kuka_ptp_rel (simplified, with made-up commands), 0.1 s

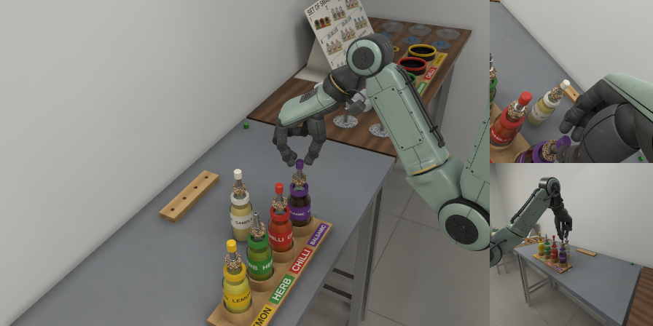R joints 7 -3 142 20 -106 -22, 448 39 224, 0 0 -100, 90 44 0, 16, tips 19 38 149, 31 73 151, 8 73 150, -13 48 78. Torso joints 763. Base. Camera -27 702 810, 56 -58 -59, -75 -66 -6

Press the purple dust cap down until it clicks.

GRIP(15.2)
